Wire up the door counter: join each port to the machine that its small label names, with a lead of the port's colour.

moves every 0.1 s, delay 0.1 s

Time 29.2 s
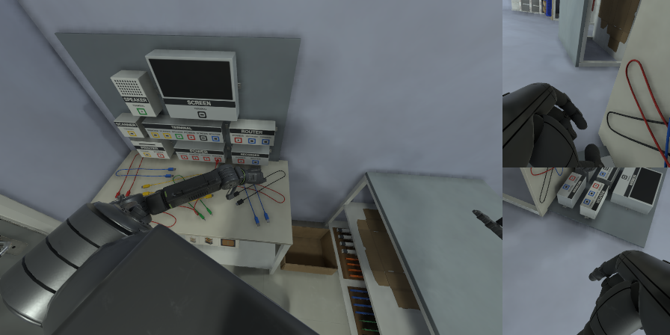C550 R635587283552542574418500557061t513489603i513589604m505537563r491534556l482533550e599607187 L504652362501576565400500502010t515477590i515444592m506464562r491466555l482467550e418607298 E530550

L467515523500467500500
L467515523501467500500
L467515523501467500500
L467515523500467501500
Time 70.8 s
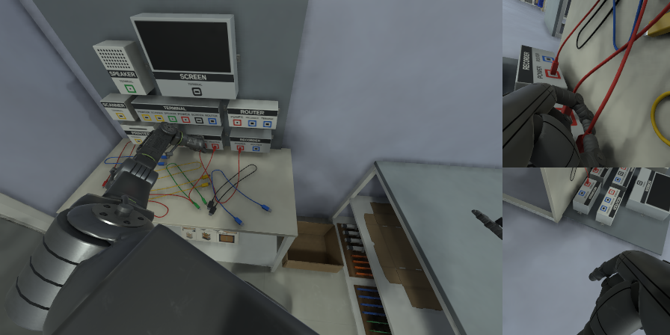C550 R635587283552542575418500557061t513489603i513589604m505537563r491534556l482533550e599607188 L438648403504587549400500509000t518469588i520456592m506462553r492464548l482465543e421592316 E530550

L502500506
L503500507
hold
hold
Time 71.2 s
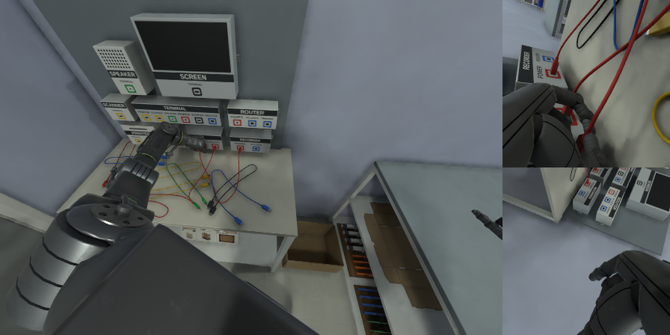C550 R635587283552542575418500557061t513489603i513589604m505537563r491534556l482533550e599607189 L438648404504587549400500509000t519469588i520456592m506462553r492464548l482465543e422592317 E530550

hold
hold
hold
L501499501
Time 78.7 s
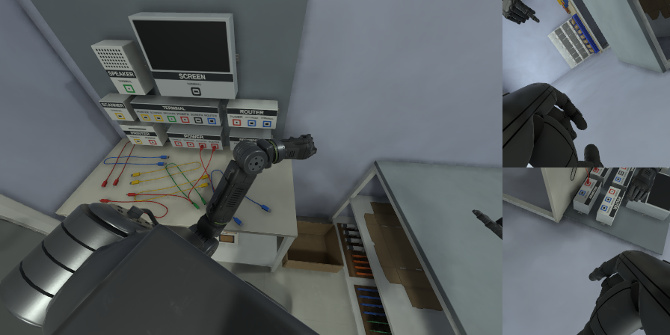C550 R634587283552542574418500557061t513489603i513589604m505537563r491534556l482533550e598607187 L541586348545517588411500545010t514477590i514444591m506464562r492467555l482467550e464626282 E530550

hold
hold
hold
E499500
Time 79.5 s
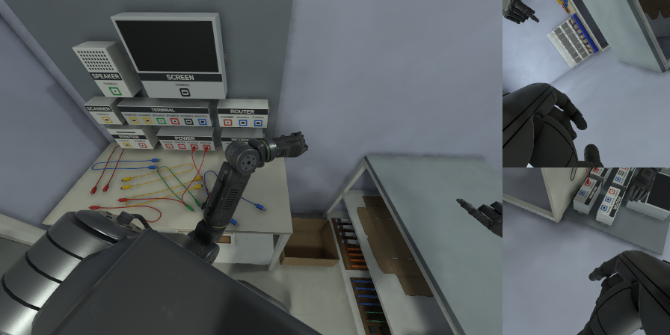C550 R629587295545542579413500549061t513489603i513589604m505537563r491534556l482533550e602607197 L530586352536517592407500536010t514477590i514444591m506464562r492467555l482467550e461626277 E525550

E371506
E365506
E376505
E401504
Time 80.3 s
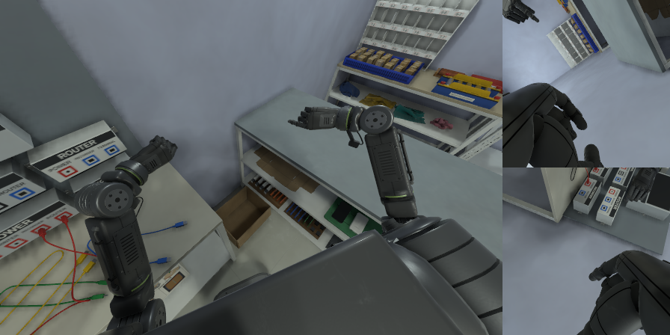C552 R544586368474542587404500472061t513489603i513589604m505537563r491534556l482533550e595606280 L434585336459517590409500458010t514477590i514444591m506464562r492467555l482467550e440626235 E479552

hold
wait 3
R499495499e500496501 L500496499e501496501
R499488499e500489501 L500489499e501489501
R500479498e500481501 L499480499e501481502
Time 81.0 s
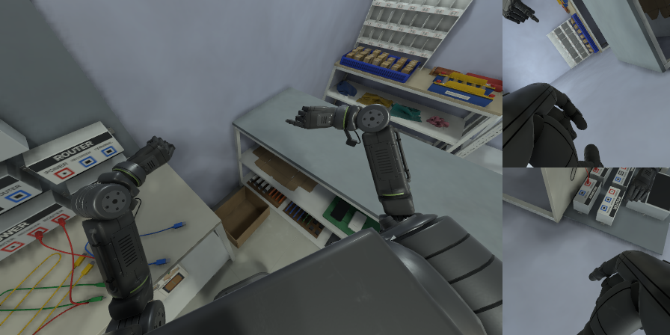C552 R543586368474542587404500471061t513489603i513589604m505537563r491534556l482533550e595606281 L433585335458517589409500458010t514477590i514444591m506464562r492467555l482467550e440626234 E478552

R500472498e501475502 L499472498e499475504
R499468498e501473503 L499469498e499473505
R499470498e500473502 L499471498e499474503
R499472499e500474501 L499473499e499474502
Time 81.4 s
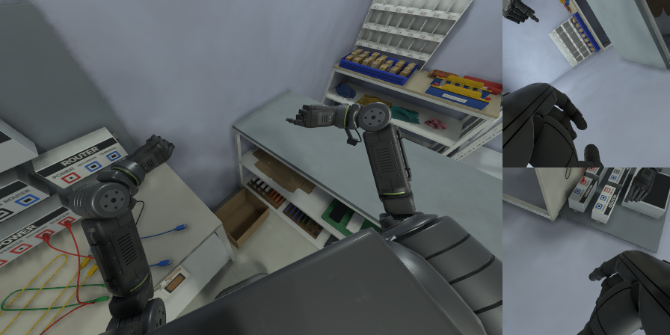C552 R543585368474542587404500471061t513489603i513589604m505537563r491534556l482533550e595606281 L433584335458517589409500458010t514477590i514444591m506464562r492467555l482467550e440625235 E478552

R500474499e500474500 L499474499e499474501
R500474499e500475500 L500474498e500474500
R499474498e499475500 L500474498e500474500
R499476498e499476499 L500476498e501475499
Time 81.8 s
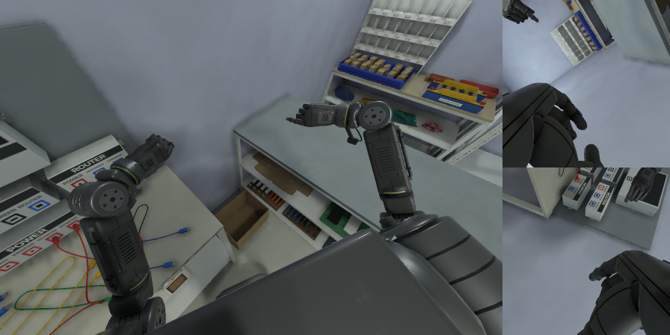C552 R543584368474542587404500471061t513489603i513589604m505537563r491534556l482533550e595606281 L433584335458517589409500458010t514477590i514444591m506464562r492467555l482467550e440625236 E478552

R499481498e498478497 L499481498e502476496
Le502485496
hold
hold
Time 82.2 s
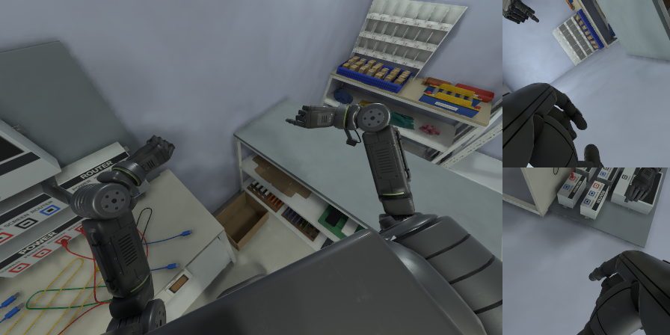C552 R543586368474542587404500471061t513489603i513589604m505537563r491534556l482533550e595607281 L433585335458517589409500458010t514477590i514444591m506464562r492467555l482467550e440626234 E478552

hold
hold
hold
hold
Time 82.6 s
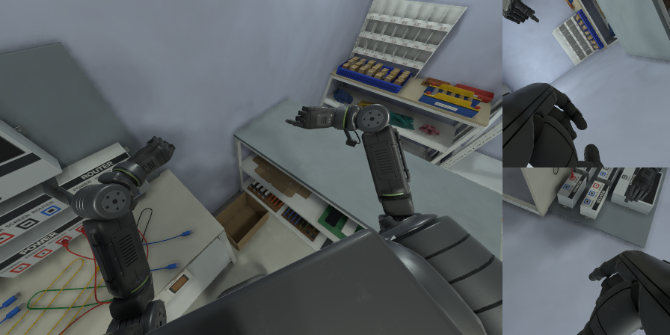C552 R543586368474542587404500471061t513489603i513589604m505537563r491534556l482533550e595607280 L433585335458517589409500458010t514477590i514444591m506464562r492467555l482467550e440626234 E478552

B500504505
B500511515
B500520527
B499528537
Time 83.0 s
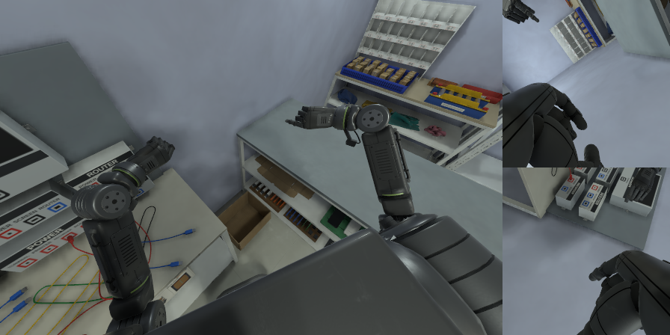C553 R542587368473542587404499471061t513489603i513589604m505537563r491534556l482533550e594607279 L432585335458517589409499458010t514477590i514444591m506464562r492467555l482467550e439626235 E478552

R494497497 B498536546
B498542555
B498548564
B497552570
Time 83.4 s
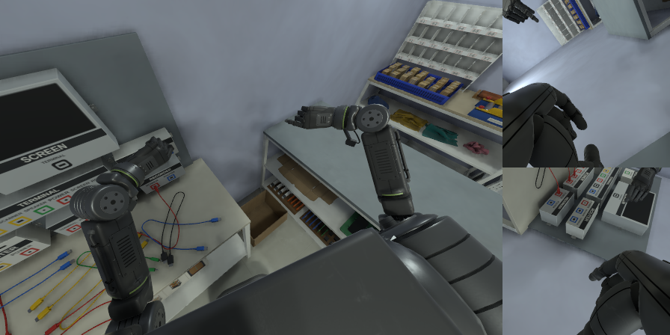C552 R542586368474542587404500471061t513489603i513589604m505537563r491534556l482533550e598606279 L432585335458517589409500458010t514477590i514444591m506464562r492467555l482467550e442626236 E478552

B496556575
B495559579
B495562582
B496562582
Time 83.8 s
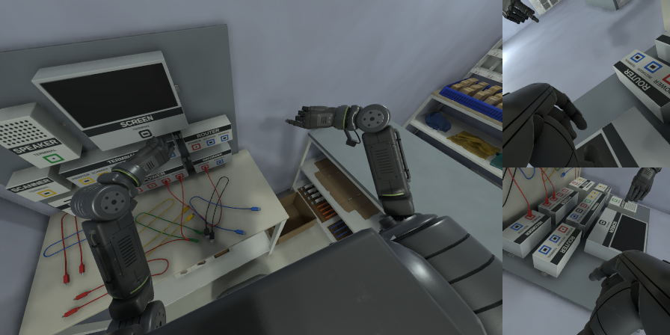C553 R542586368474542587404500471061t513489603i513589604m505537563r491534556l482533550e599606278 L432585335458517589409500458010t514477590i514444591m506464562r492467555l482467550e443626236 E478552

B496561581
B496559579
B496557576
B496552570
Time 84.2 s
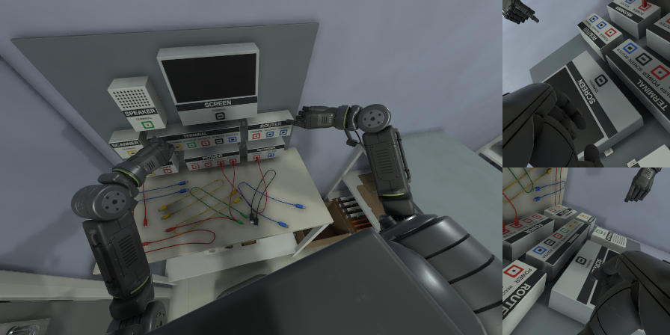C553 R543586368474542587404500471061t513489603i513589604m505537563r491534556l482533550e600606278 L433585335458517589409500458010t514477590i514444591m506464562r492467555l482467550e444626237 E478552

B497547563
B498542555
B499535547
B499527537
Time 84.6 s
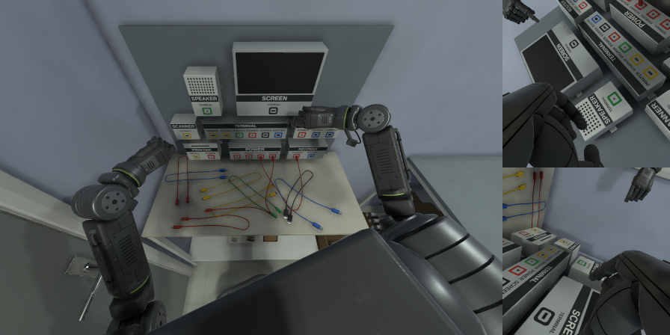C552 R543586368474542587404500471061t513489603i513589604m505537563r491534556l482533550e599607280 L433585335458517589409500458010t514477590i514444591m506464562r492467555l482467550e443626236 E478552

B499519526
B500512515
hold
hold
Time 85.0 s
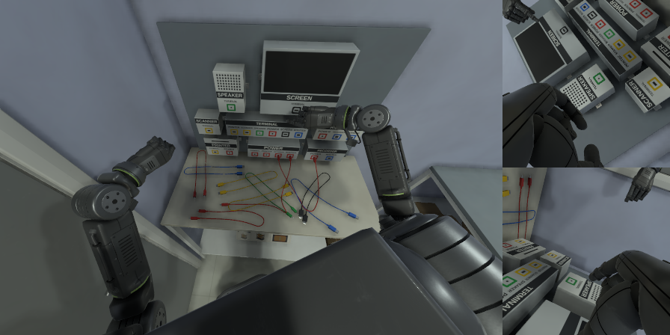C552 R543586368474542587404500471061t513489603i513589604m505537563r491534556l482533550e596607281 L433585335458517589409500458010t514477590i514444591m506464562r492467555l482467550e442626235 E478552

hold
hold
hold
hold
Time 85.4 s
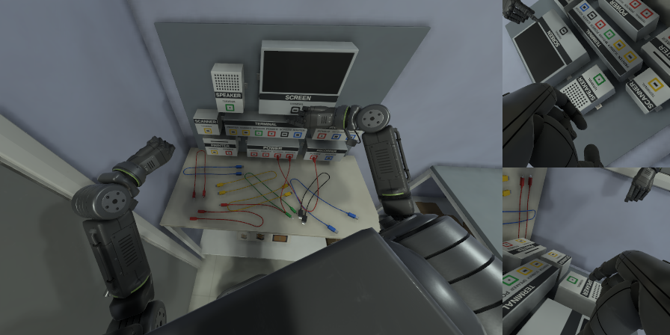C552 R543586368474542587404500471061t513489603i513589604m505537563r491534556l482533550e594606280 L433585335458517589409499458010t514477590i514444591m506464562r492467555l482467550e440626234 E478552

R506509493499508500500t500504501i500496501
R517520488497516500500t500508501i500491500
R526531482495525501500t500511496i500488494
R530536479495529501500t500513490i500486487
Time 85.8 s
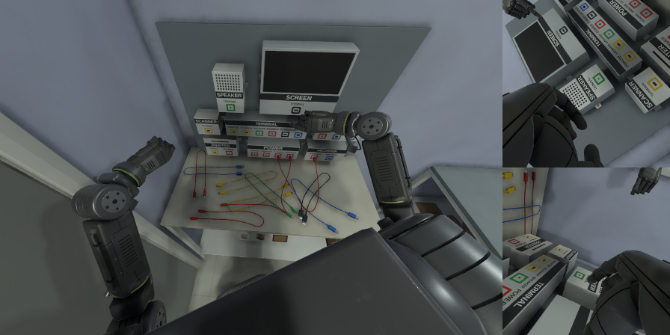C552 R547591366484544588402499482051t513495604i513581605m505537563r491534556l482533550e595608276 L433585335458517589409500458010t514477590i514444591m506464562r492467555l482467550e440626234 E478552

R532539478495532500500t500512487i500489488e479525449
R532540479494532500500t500510490i500490493e472524451
R532540479494532500500t501511495i501490498e465523455
R532540480494533501500t501510498i501493499
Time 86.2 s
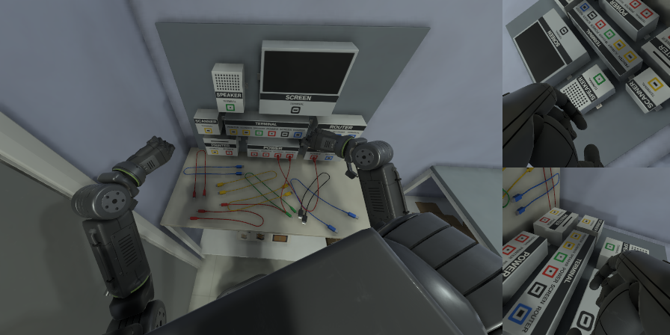C552 R559605360516550585402498520028t513510592i513566592m505537563r491534556l482533550e589617259 L433585335458517589409500458010t514477590i514444591m506464562r492467555l482467550e440626235 E478552

R533541479494533501500t501506499i501495499
R533541479494533502500i500496500e465511465
R533541479495533503500e475505467
R532541479496533504500e482501471
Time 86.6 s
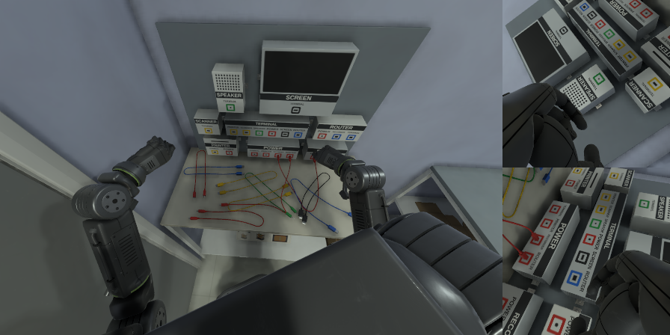C552 R572619352546556569417499556017t514518591i514559592m505537563r491534556l482533550e576623245 L433585335458517589409500458010t514477590i514444591m506464562r492467555l482467550e440626235 E478552

R533541480496532504500t500503500i500499500e483501477
R533541480496532504500e483501484
R533541480496532504500t500505498i501493497m500500499r500500499e483502489
R533541480497533505500t500501500i500499500m501500500r501500500e485503494
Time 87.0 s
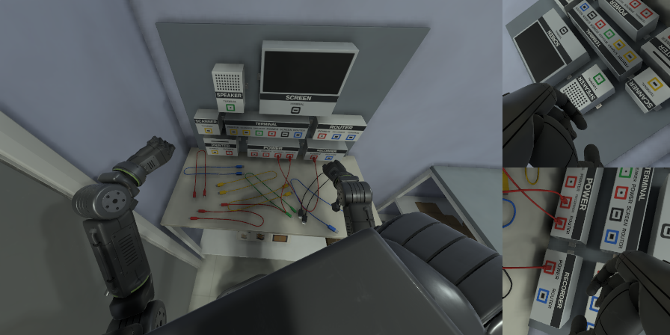C552 R584634345565562544445499583014t514520591i514558592m505537563r491534556l482533550e570623236 L433585335458517589409500458010t514477590i514444591m506464562r492467555l482467550e440626235 E478552

R533541480497533505500t500504499i501495498m500500499r500500499e489503499
R533541480498533505500t500499501i500503501m500500501r500500501e493503503
R533540481499532505500e498502506
R533541481499532506500i499503501e503502509
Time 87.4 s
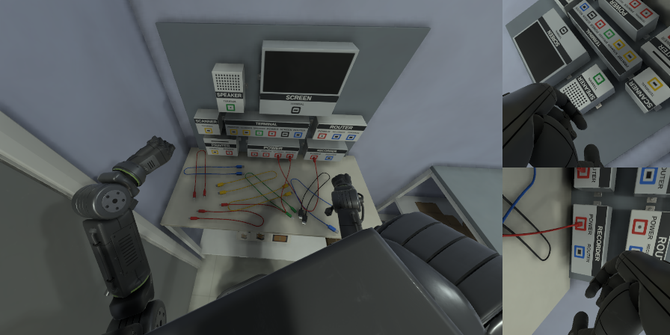C552 R597649337573567514481499598010t514523590i515555591m505537562r492534555l482533550e566624234 L433585335458517589409500458010t514477590i514444591m506464562r492467555l482467550e440626235 E478552

R533541481500533506500e508501513
R533541481500533506500e513500516
R530543482501533506500e516499520
R527543485501531505500e516499523
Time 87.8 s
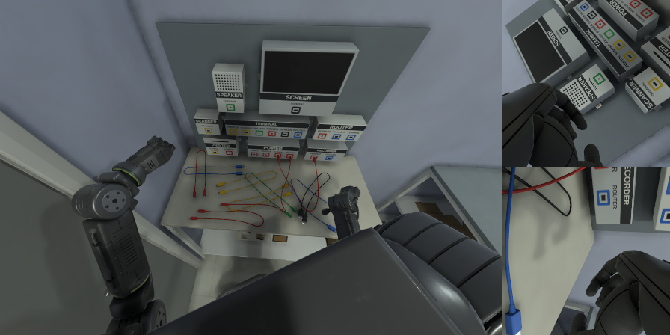C552 R608664329567573487520499598013t514521591i514557591m505537563r492534556l482533550e568624237 L433585335458517589409500458010t514477590i514444591m506464562r492467555l482467550e440626235 E478552

R521538488501527504500r500500499e509501524
R515531491501521503500e505502521
R508519495501513502500e502502514
hold
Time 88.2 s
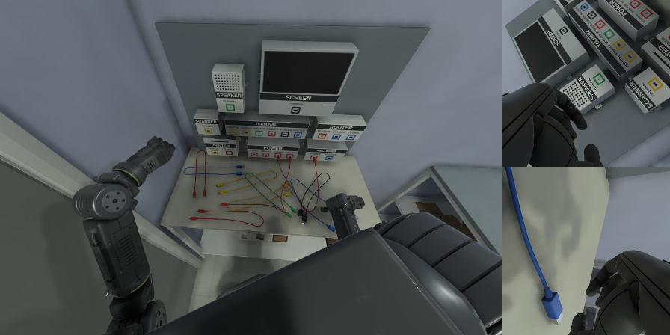C552 R615677325557576468549500587013t514521591i514557591m505537563r492534555l482533550e572624245 L433585335458517589409500458010t514477590i514444591m506464562r492467555l482467550e440625235 E478552

R500501498
hold
hold
hold
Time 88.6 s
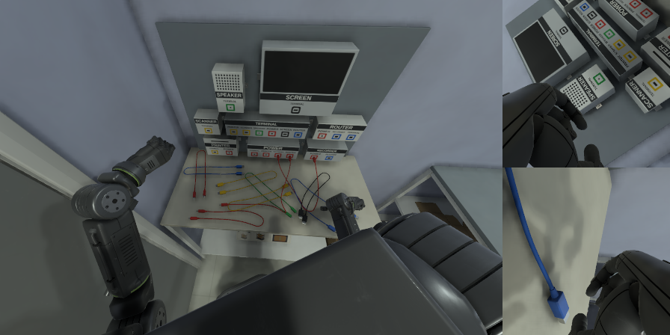C552 R616678325555576467552500585013t514521591i514557591m505537563r492534555l482533550e572624247 L433585335458517589409500458010t514477590i514444591m506464562r492467555l482467550e440626235 E478552

hold
R499499499
R499498499
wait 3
R500508498
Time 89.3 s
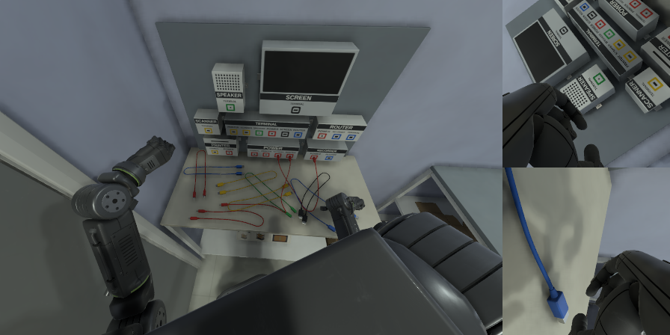C552 R615678325555576466552500585013t514521591i514557591m505537563r492534555l482533550e572624247 L433585335458517589409500458010t514477590i514444591m506464562r492467555l482467550e440626235 E478552

R500516498500500501500
R500519497
R500516498
R500512499
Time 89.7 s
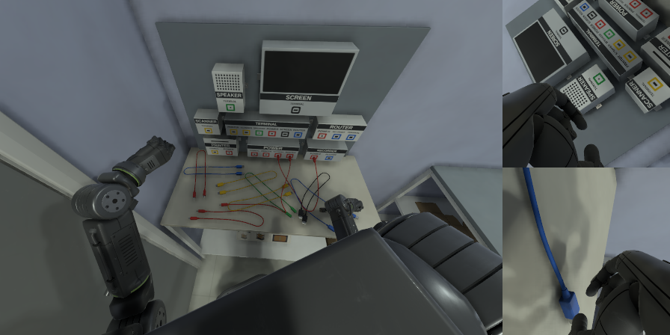C552 R616682324555577466552500585013t514521591i514557591m505537563r492534555l482533550e572625248 L433585335458517589409500458010t514477590i514444591m506464562r492467555l482467550e440626235 E478552

R500509499
R500506499
hold
R499500499
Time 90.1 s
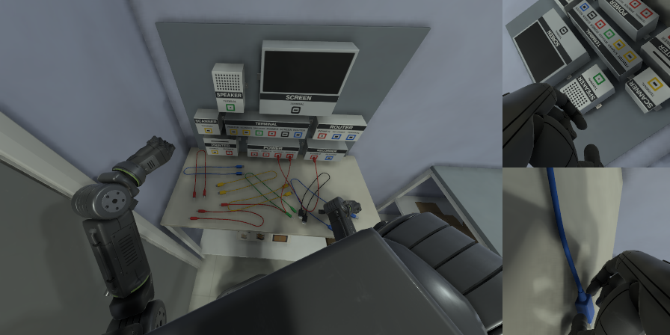C552 R616686324555577466552500585013t514521591i514557591m505537563r492534555l482533550e571625249 L433585335458517589409500458010t514477590i514444591m506464562r492467555l482467550e440626235 E478552

hold
hold
Rt501505500i501495500
hold
hold
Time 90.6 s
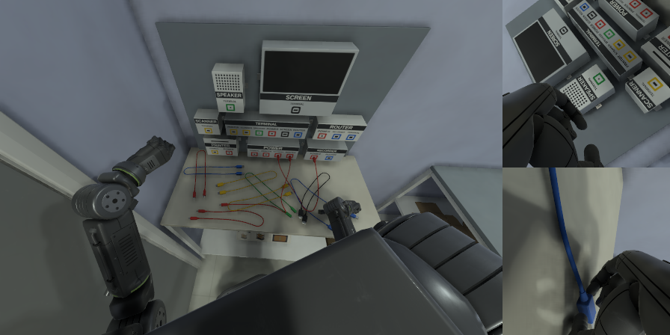C552 R616686324555577466552500585010t514523590i515555591m505537563r492534555l482533550e571625249 L433585335458517589409500458010t514477590i514444591m506464562r492467555l482467550e440626235 E478552

Ri500495500
hold
Rt500502500i500495500
Rt501507496i502492495m500500498r500500499
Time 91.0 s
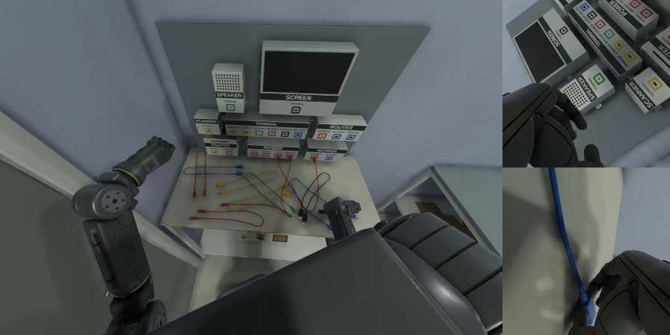C552 R616686324555577467552500585005t515526590i515551592m505537563r492534555l482533550e571625249 L433585335458517589409500458010t514477590i514444591m506464562r492467555l482467550e440626235 E478552

Rt502517490i504483489m500500497r500500497l501500498
Rt504524484i506478482
Rm500500497
Rt504526483i506476482r500500498l501500498
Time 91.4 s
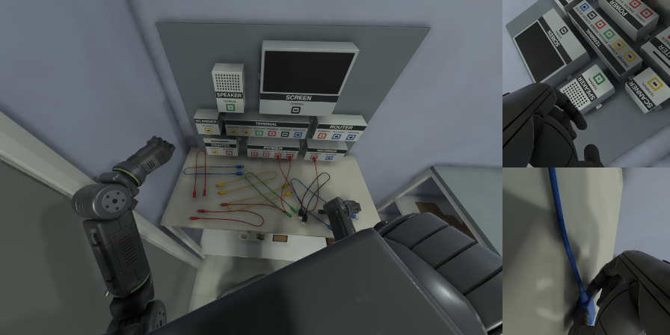C552 R616686324555577466552500585004t515527590i515550591m505537560r492534553l482533548e571625249 L433585335458517589409500458010t514477590i514444591m506464562r492467555l482467550e440626235 E478552

Rm500500497r500500498
Ri506476481r500500498l500500498
hold
Ri506476480m500500497r500500498l500500498
hold
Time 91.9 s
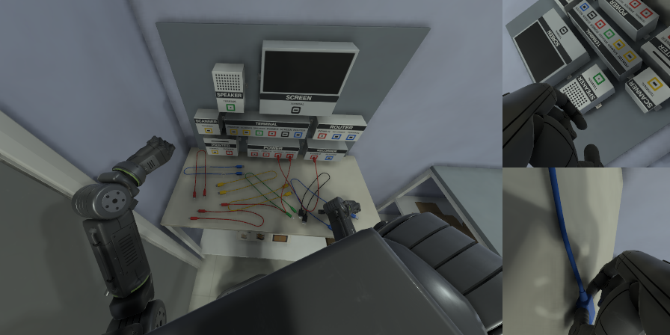C552 R616686324555577466552500585003t515528590i515551592m505537557r492534551l482533546e571625249 L433585335458517589409500458010t514477590i514444591m506464562r492467555l482467550e440626235 E478552

Re491502501
R501500500501500500500m500501498r500501498l500501499e474507503
Re458510507
Re449510512
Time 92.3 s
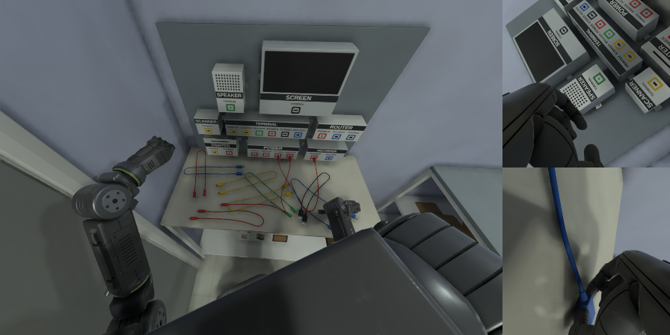C552 R616686325555577467552500585003t515528591i515551592m505537554r492534549l482533544e568626249 L433585335458517589409500458010t514477590i514444591m506464562r492467555l482467550e440626235 E478552

Re447507517
Re449504521
R499497498e457501519
R499485500500498499500e479500505
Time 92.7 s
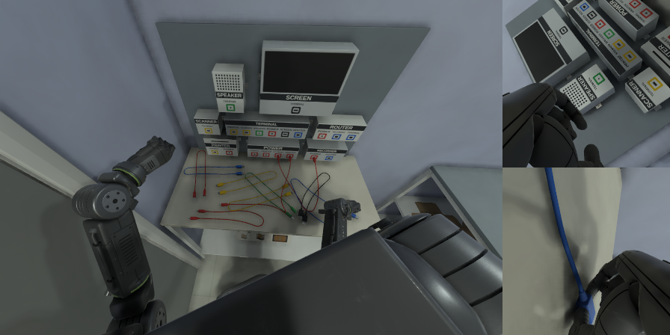C552 R616686325554577467552500585004t515528591i515551592m505538553r492534548l482534544e551629254 L433585335458517589409500458010t514477590i514444591m506464562r492467555l482467550e441626235 E478552

R498472504500494499500t503524482r499501499l500501499e505500489
R496466513500485499500t502520486i505479484m500500499e529499476
R493466522500477500500t501517489i504482488e545497473
R491468528500471500500t501519488i504481487r500501499l500501499e557492475
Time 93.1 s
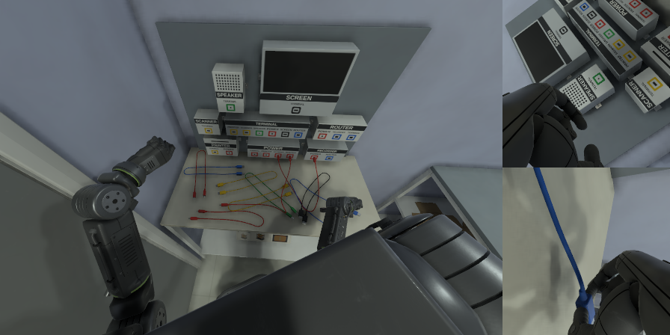C552 R615679326557577471546500589004t515528591i515550592m505538553r491535547l482534543e549629252 L433585335458517589409500458010t514477590i514444591m506464562r492467555l482467550e441626234 E478552

R490470530500468500500t502521486i505479484e559488481
R489470530500467500500t503523483i506477481r500501500e557485487
R490469530500468500500t503525482i506476480
R490468530500468500500
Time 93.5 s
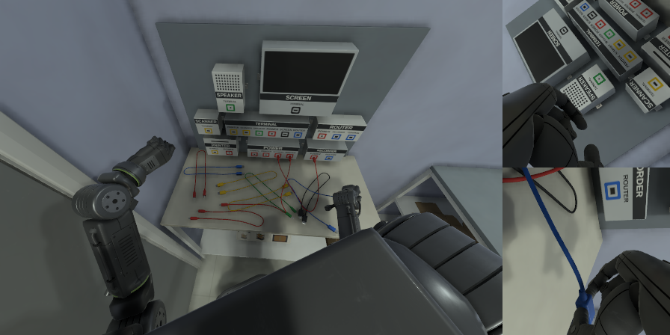C552 R612668338564576493511500599004t515528591i515550592m505538552r491536546l481535542e568625245 L433585335458517589409500458010t514477590i514444591m506464562r492467555l482467550e440626235 E478552

R490468530500468500500l500500501
R490468530501467500500m500500501
R490468530501467501500
R490468530500468501500
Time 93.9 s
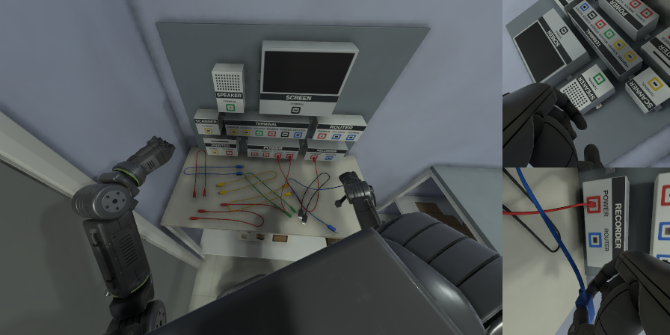C552 R608657349563576517473500596004t516528591i515551592m505538552r491536547l481535543e587617246 L433585335458517589409500458010t514477590i514444591m506464562r492467555l482467550e440626235 E478552

R490468531500468501500
R490467531500468500500
R491467530501468500500
R492470527501471500500
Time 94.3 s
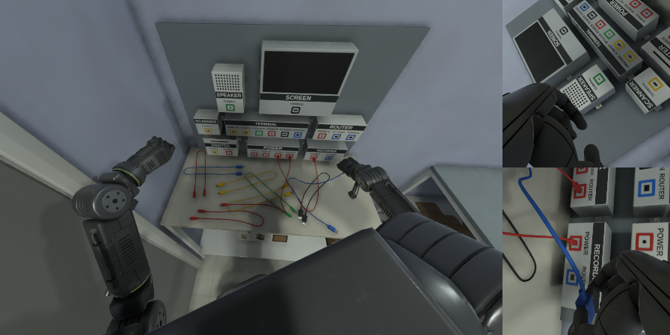C552 R604647361551576540439501579004t516528591i515551592m505538553r491536547l481535543e608600254 L433585335458517589409500458010t514477590i514444591m506464562r492467555l482467550e440626235 E478552

R493472525501473501500e533410551
R493477523500477501500e518424550
R494482521500481500500t502523484i506477482e505453541
R495486519501485500500t501518488i505481486m500500499r500500499l500500499e497490523
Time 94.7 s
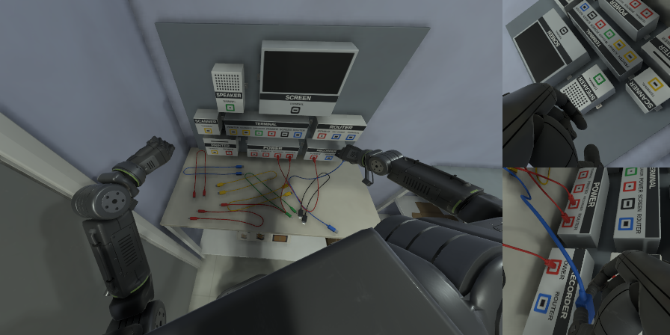C552 R601638370535576555416500554004t516528591i515551592m505538553r491536547l481535543e620571270 L433585335458517589409500458010t514477590i514444591m506464562r492467555l482467550e440626234 E478552

R496487516501485500500t500514491i503484490m500501498r500501499e494512512
R497489517501483501500t500513492i503486491m500500499
R498494523500479501500t500516490i503483489
R499498528501477500500t501518489i503481487
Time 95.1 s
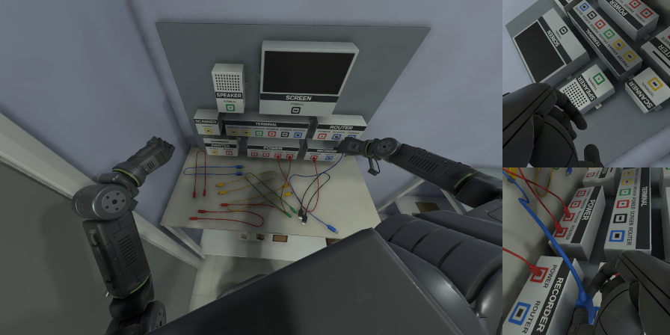C552 R600634377524576560407501537004t515527590i516550592m505538551r491537546l481535542e619571276 L433585335458517589409500458010t514477590i514444591m506464562r492467555l482467550e440626234 E478552

R499501530501477500500t502521487i504479484m500500501r500499500l501500501
R498501525501481500500t503523485i504477482
R497499516501488500500t504525483i505476479
hold
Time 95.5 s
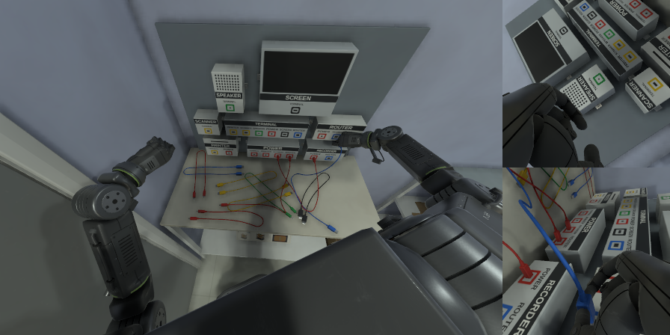C552 R600635387507576565401500511004t514528590i516550592m505538552r491536546l481535543e610582287 L432586335458517589409500458010t514477590i514444591m506464562r492467555l482467550e440626234 E478552

Rt504521486i505479483
R500497497500500500500t503516490i504482487m500500498r500501499l500500499
Rt502512494i502486491
R499499499i503487492m500500499
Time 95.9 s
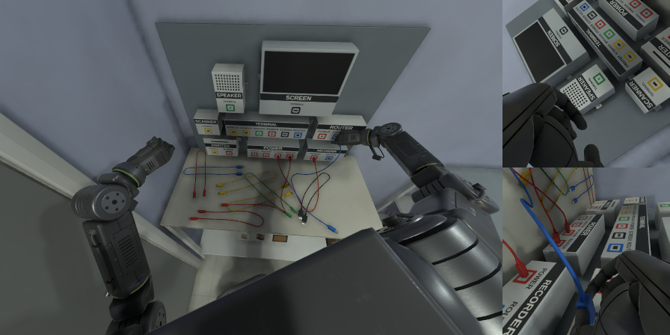C552 R599634389504575566400500506004t514527590i515550592m505538552r492536546l482535543e608583291 L433585335458517589409500458010t514477590i514444591m506464562r492467555l482467550e440626234 E478552

Rt501512494m500500501
hold
Rt502512494r500500501l500500501
hold
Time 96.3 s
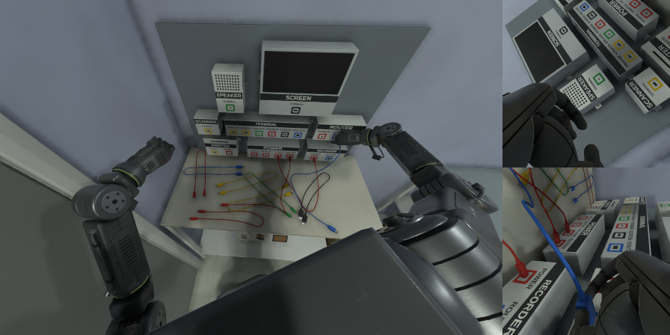C552 R599634389504576565400500506004t514527591i515550592m505538552r492537546l481535542e607583291 L433586335458517589409500458010t514477590i514444591m506464562r492467555l482467550e440626234 E478552

hold
hold
hold
hold
hold
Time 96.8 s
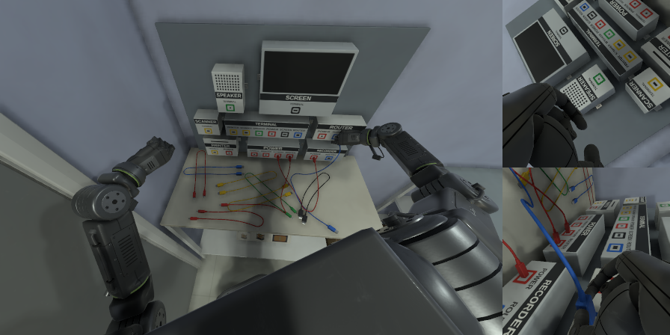C552 R599634389504576565400500506005t514527590i515550592m505538552r492537547l481535543e607583291 L433586335458517589409500458010t514477590i514444591m506464562r492467555l482467550e440626234 E478552

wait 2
R499498499498500500500
R499498500496500500500
R499498501495500500500
R500499501496500500500
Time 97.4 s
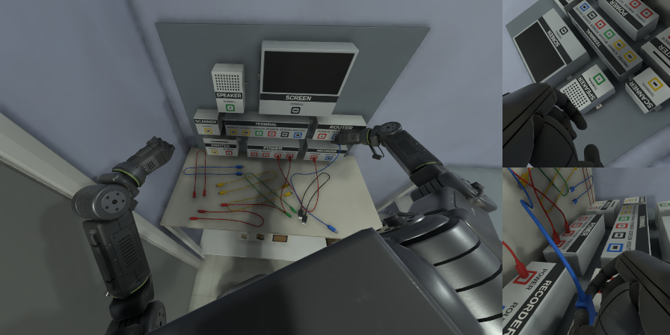C552 R599634390504577564400500506005t514527590i515550592m505538552r492537547l481535543e607583292 L433585335458517589409500458010t514477590i514444591m506464562r492467555l482467550e440626234 E478552

R499499502
R500499502
R499498502
R499498501
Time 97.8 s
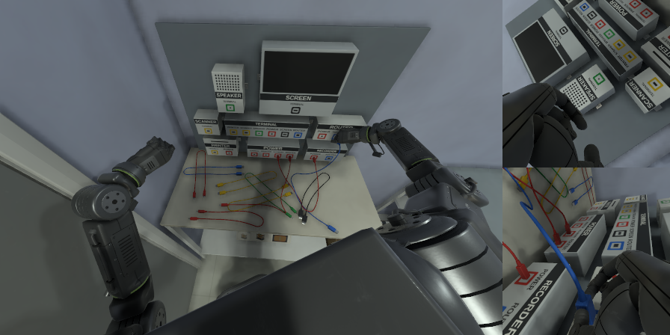C552 R599634391504579561400500506005t514527590i515550592m505538552r492537547l481535543e605583294 L433586335458517589409500458010t514477590i514444591m506464562r492467555l482467550e440626234 E478552

R498498501
R497499501t501515492i503485490l501500500
R496499501t502518490i504483488
R496499500t501520488i504481486
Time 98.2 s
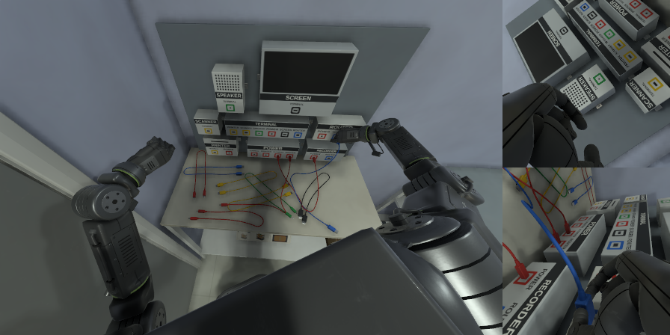C552 R599634392504579561400500506005t516527590i515550592m505538552r492537547l481535543e605583296 L433585335458517589409500458010t514477590i514444591m506464562r492467555l482467550e440626234 E478552

R496499500t502523486i505479484
R496499500t502525484i506478482
Rt501521487i504480485
R499498500i505481486
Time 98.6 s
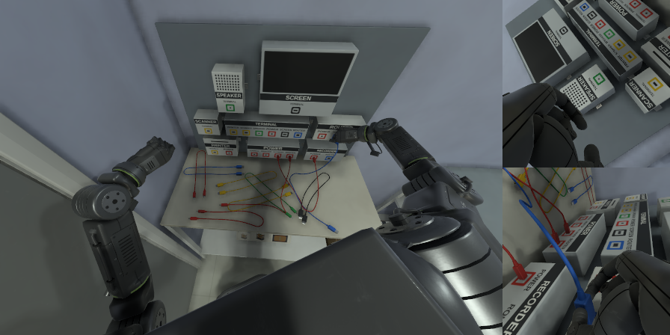C552 R598634392504579561400500507005t516526591i515549591m505538552r492537547l482535543e604583295 L433586335458517589409500458010t514477590i514444591m506464562r492467555l482467550e440626234 E478552

R501499501500500502500t501523485i505480484
R501499502500500504500t502525483i506478482
R501499502500500505500t502526481i506477480
R501499502t502526482
